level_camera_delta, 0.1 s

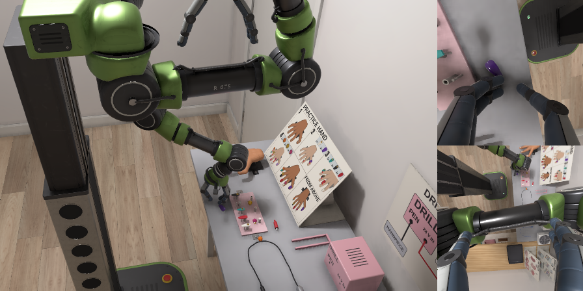R 12 393 806, 0 100 0, 98 0 22, 126, tips 0 -75 146, 12 74 147, -12 74 147. L 27 1215 1111, -1 100 0, -99 -1 13, 20, tips 0 19 145, 12 -18 147, -12 -18 146. Base. Camera 2021, 2 65 76, 100 -3 0

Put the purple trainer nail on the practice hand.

L501502500500500500501t500500500i500500500m500500500 B500500500
